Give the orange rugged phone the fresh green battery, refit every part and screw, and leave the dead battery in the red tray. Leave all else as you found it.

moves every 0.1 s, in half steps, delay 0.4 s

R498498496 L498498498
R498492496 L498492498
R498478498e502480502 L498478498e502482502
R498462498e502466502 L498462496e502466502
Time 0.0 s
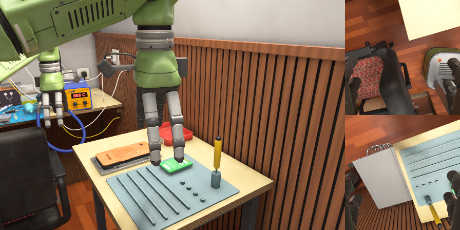C520 R491546352500600500475500597126t518426647i518574647m482574647r482426647e430499307 L402572452500600500525500403126t518574647i518426647m482426647r482574647e364533389

R496452496e502456502 L498450496e502456502
R496452496e502454500 L498450496e502454502
R498458496e502456500 L498458498e502458502
R498472496e502468500 L498472498e502470502
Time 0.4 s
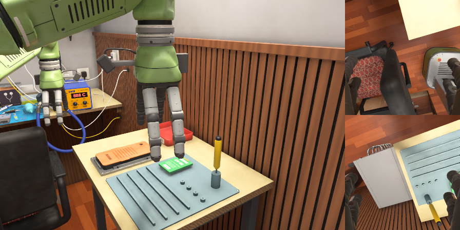C520 R492542352500600500475500597126t518426647i518574647m482574647r482426647e430495307 L402567452500600500525500403126t518574647i518426647m482426647r482574647e364529389

Le502486500
R498498498
hold
hold
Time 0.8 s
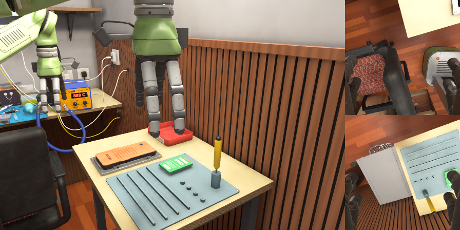C520 R491533352500600500475500597126t518426647i518574647m482574647r482426647e430486307 L402559452500600500525500403126t518574647i518426647m482426647r482574647e364520389

hold
B501500501
B506499507
B515497516
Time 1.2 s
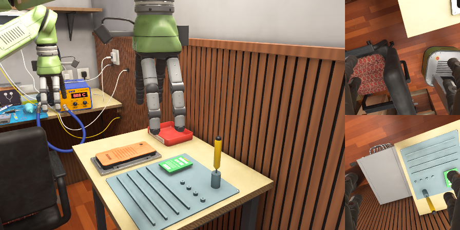C520 R491533352500600500475500597126t518426647i518574647m482574647r482426647e430486307 L402559452500600500525500403126t518574647i518426647m482426647r482574647e364520389

B525496525
B533495533
B539494540
B545493546
B549492550
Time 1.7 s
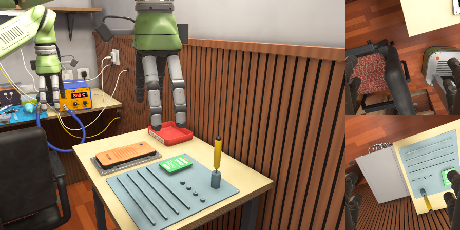C520 R493532357500600500472500596126t518426647i518574647m482574647r482426647e436486311 L400558454500600500528500404126t518574647i518426647m482426647r482574647e366520390

B551492552
B551493553
B550493553
B548493550
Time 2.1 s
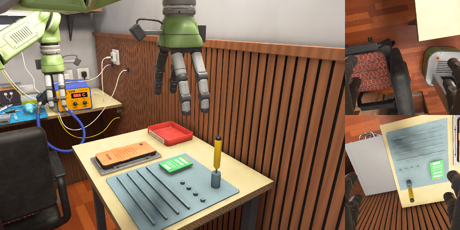C520 R503533375500600500462500592126t518426647i518574647m482574647r482426647e449486322 L401559461500600500538500408126t518574647i518426647m482426647r482574647e372520394

B545493546
B539494539
B531495533
B523496525
